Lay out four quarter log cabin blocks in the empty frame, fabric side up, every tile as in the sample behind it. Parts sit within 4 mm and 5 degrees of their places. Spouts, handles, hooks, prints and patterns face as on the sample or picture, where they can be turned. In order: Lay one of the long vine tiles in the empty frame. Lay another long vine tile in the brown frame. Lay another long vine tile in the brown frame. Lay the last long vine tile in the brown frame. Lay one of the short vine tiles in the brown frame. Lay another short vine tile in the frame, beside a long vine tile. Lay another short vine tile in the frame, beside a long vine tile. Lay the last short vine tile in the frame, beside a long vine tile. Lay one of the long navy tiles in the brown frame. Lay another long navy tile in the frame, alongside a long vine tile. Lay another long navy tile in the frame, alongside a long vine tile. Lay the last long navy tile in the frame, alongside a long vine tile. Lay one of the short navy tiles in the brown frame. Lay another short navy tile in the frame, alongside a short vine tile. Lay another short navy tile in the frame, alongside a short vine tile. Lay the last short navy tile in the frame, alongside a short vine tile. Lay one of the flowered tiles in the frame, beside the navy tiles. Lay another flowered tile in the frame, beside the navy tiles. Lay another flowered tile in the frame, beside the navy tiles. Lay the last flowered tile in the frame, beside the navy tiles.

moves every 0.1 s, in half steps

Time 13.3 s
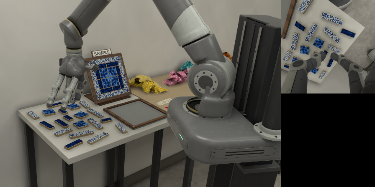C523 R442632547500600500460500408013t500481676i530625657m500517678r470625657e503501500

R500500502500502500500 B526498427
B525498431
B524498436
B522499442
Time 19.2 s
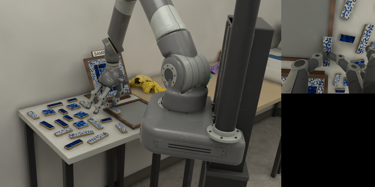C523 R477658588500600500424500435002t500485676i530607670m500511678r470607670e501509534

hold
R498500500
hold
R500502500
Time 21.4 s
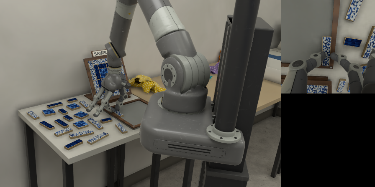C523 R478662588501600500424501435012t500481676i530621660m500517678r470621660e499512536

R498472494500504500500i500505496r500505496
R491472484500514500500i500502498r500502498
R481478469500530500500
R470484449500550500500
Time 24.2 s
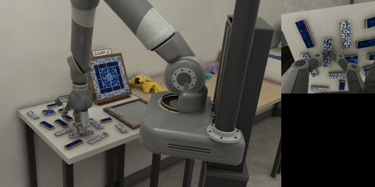C523 R448664537500600500449500586002t500486676i530625657m500511679r470625657e469510492

Rt500501499i500499500m500497498r500499500
Rt500503498i500494505m500493497r500494505
R500496498i500493506r500493506
R500482498i500494505r500494505
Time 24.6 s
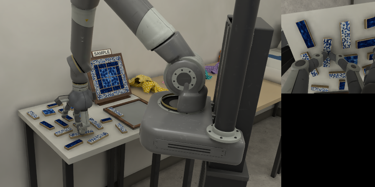C523 R448663536500600500449500586002t500486676i530619661m500511679r470619661e470509492

R508472504i500492506m500494497r500492506
R521472511500498500500i500492506r500492506
R543478524500496500500i500492505r500492505
R572484539500494500500i500493505r500493505
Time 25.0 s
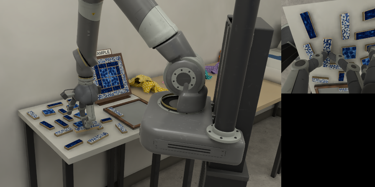C523 R455658540500600500447500585002t500486676i530610668m500511678r470610668e475505492

R592490550500494500500
R598496554500492500500
R600500554500492498500
R600500552500492498500
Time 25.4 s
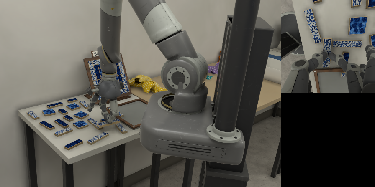C523 R477657552500600500442500581002t500486676i530607670m500511678r470607670e485501505

R600500554500492500500
R600500554500494500500
R596500552500494498500
R592500548500492498500
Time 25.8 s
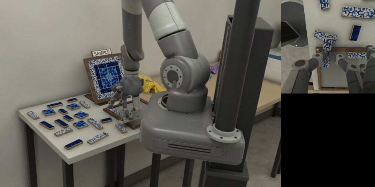C523 R499657564500600500437500578002t500486676i530607670m500511678r470607670e496500518

R576500541
R549500528500496500500
R525502513
R508500504502500498500
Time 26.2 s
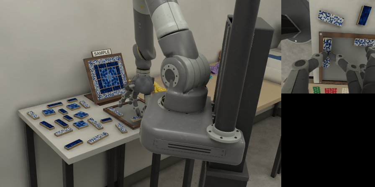C523 R509657569500600499435500576002t500486676i530607670m500511678r470607670e503500524

hold
hold
hold
R500510500
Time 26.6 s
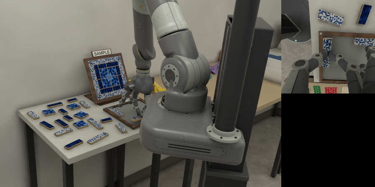C523 R509657569500600500435500576002t500486676i530607670m500511678r470607670e503500524

R500520500
R500526500
R500526498
R500514494
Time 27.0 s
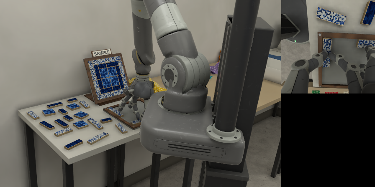C523 R509663569500600500436500576002t500486676i530607670m500511678r470607670e502503528

R500504490
hold
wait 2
Rt500503499i500501499m500495498r500501499
Rt500500499i500508495m500499498r500508495
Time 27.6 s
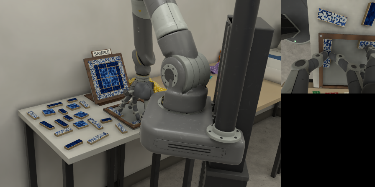C523 R509663568500600500435500576002t500486676i530607670m500511678r470607670e503503528

Rt500496500i500515489m500504500r500515489
R500500498t500495500i500515489m500505500r500515489
Rt500495500i500510491m500505500r500510491
Rm500503500
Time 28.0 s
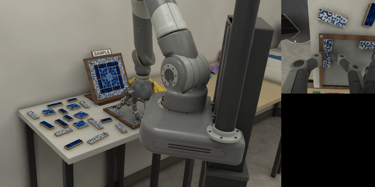C523 R509663568500600500435500576010t500483676i530622659m500516678r470622659e503503528

Rt500498500
hold
R500492500
R500480500i500501500r500501500
